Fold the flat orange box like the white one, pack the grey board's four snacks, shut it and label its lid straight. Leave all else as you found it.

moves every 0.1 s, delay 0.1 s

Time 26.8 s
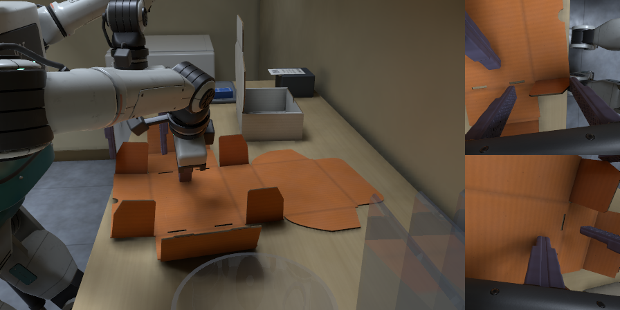C525 R477601437488584553481446582000e449531337 L455590444501600491403499477091e448512524

L539489509e498498503
L541498510
L541510510
L536520509
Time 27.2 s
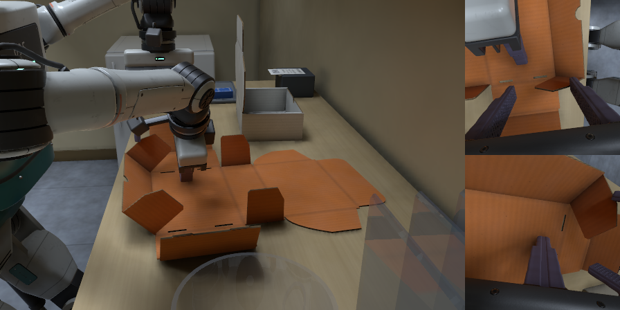C525 R478601437489584553481446582000e449531337 L468583447500600490403497477091e447512525

L522520506
L506514503
L490501499
L484489497501501498539
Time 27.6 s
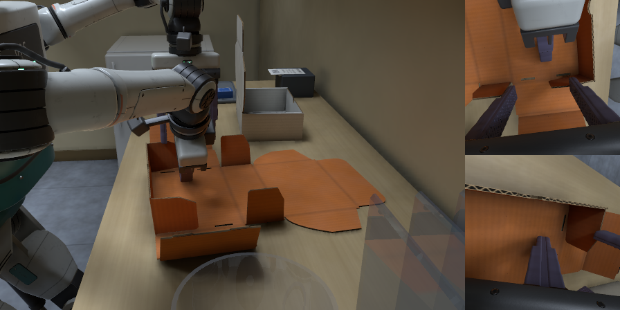C525 R478601437489584553481446582000e449531337 L479586449500600490403498477089e449515525

L503485501
L528484506
L542492509
L545501510
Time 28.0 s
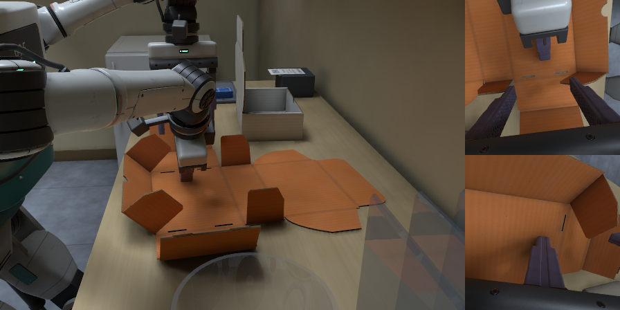C525 R478601437489584553481446582000e449531337 L480580450502600491403499477100e448512524

L543511510
L536520508
L517532504e506513496
L499539499e503512503
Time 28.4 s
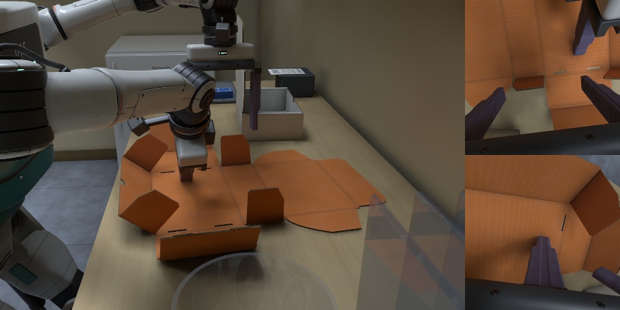C525 R478601437489584553481446582000e449531337 L496582454501600491403499477128e451518520

L484529496
L478510495500500500500
L479489495499500505500
L475479494498501511500
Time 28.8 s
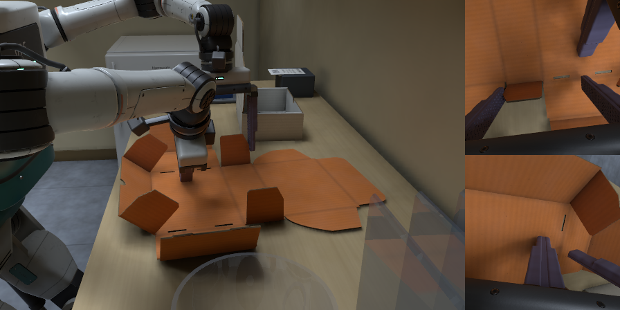C525 R478601437488584553481446582000e449531337 L494594454503600491403501477128e452520522

L470477493497502513500
L466480492497502513500
L463488491498502511500
L463496492
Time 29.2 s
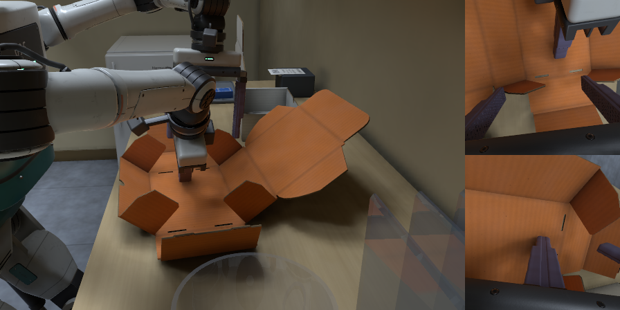C525 R477601437488584552480446582000e449531337 L485583451492599488403489478128e450517523

L467504493500501506500
L473508494499501506500
L479510495499500504500
L485512497500500502477e499500502
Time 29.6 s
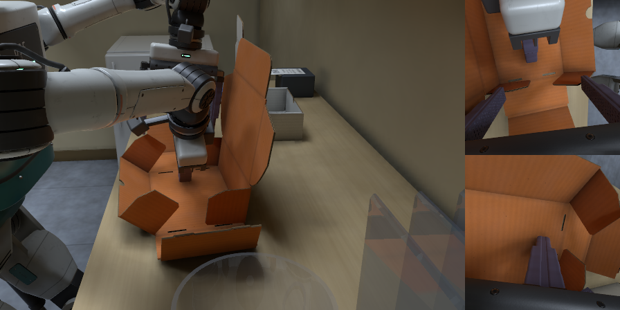C525 R477601437488584553480446582000e449531337 L472582448487598488404484479128e449516525

L494511499
L501510501500501505460
L506511502500501505460
L511513503501500502460
